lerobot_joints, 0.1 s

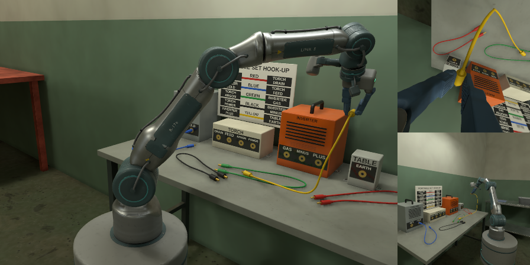R joints 60 28 55 25 79 -56, 459 -525 1189, 51 -3 -86, 8 100 1, 17. Torso joints 62. Base. Camera -656 -577 1405, 84 45 -29, 48 -88 2
{"j1.pos": 59.6, "j2.pos": 28.4, "j3.pos": 55.4, "j4.pos": 25.4, "j5.pos": 79.0, "j6.pos": -55.7, "grip.pos": 19, "t1.pos": 61.6, "forward.pos": 0.0, "left.pos": 0.0, "turn_left.pos": 0.0}

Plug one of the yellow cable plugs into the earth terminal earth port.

{"j1.pos": 58.9, "j2.pos": 32.6, "j3.pos": 54.7, "j4.pos": 23.9, "j5.pos": 73.9, "j6.pos": -53.4, "grip.pos": 0, "t1.pos": 61.6, "forward.pos": 0.1, "left.pos": 0.0, "turn_left.pos": 0.0}
